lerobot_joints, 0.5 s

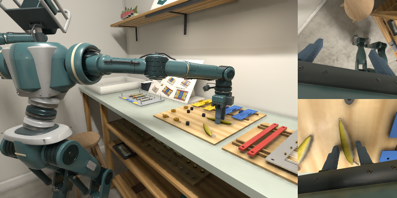R joints 98 100 -108 47 -84 82 -118, 175 -788 23, 0 1 -100, 90 -43 -1, 40. L joints -12 116 27 111 118 -93 30, 365 370 236, 0 0 -100, 0 -100 0, 110. Torso joints 367. Base. Camera -576 -693 327, 92 29 -28, 29 -96 -3
{"right_j1.pos": 97.6, "right_j2.pos": 100.0, "right_j3.pos": -107.6, "right_j4.pos": 46.6, "right_j5.pos": -83.9, "right_j6.pos": 82.1, "right_j7.pos": -118.1, "right_grip.pos": 37, "left_j1.pos": -11.7, "left_j2.pos": 115.9, "left_j3.pos": 26.5, "left_j4.pos": 110.6, "left_j5.pos": 118.4, "left_j6.pos": -92.7, "left_j7.pos": 30.0, "left_grip.pos": 100, "t1.pos": 367.4, "forward.pos": 0.0, "left.pos": 0.0, "turn_left.pos": 0.0}

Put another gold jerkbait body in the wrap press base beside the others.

{"right_j1.pos": 97.5, "right_j2.pos": 100.0, "right_j3.pos": -107.8, "right_j4.pos": 46.5, "right_j5.pos": -83.8, "right_j6.pos": 82.0, "right_j7.pos": -118.2, "right_grip.pos": 16, "left_j1.pos": -11.7, "left_j2.pos": 116.0, "left_j3.pos": 26.5, "left_j4.pos": 110.6, "left_j5.pos": 118.4, "left_j6.pos": -92.7, "left_j7.pos": 30.0, "left_grip.pos": 100, "t1.pos": 367.4, "forward.pos": -0.1, "left.pos": -0.3, "turn_left.pos": 0.0}
